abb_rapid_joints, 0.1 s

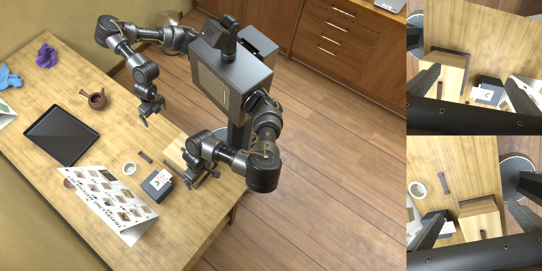R joints 122 18 -102 126 -70 24 98, 399 -112 283, 0 -1 -100, -98 -20 0, 110. L joints 128 38 -115 127 -71 23 98, 427 254 281, 0 -1 -100, 98 19 0, 110. Torso joints 745. Base. Camera 630 631 1453, -26 -39 -88, -78 62 -5
T_ROB_R: MoveAbsJ [122.1,17.9,-101.8,126.4,-70.5,23.8,97.9], vmax, fine, tool0;
T_ROB_R: g_MoveTo 109.9;
T_ROB_L: MoveAbsJ [128.2,38.0,-115.3,127.5,-71.1,22.9,97.5], vmax, fine, tool0;
T_ROB_L: g_MoveTo 110.0;
Set_torso [745.4];
Set_base [0.0,0.0,0.0];

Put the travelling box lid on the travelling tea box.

T_ROB_L: MoveAbsJ [128.4,38.5,-115.6,127.0,-71.8,23.0,96.4], vmax, fine, tool0;
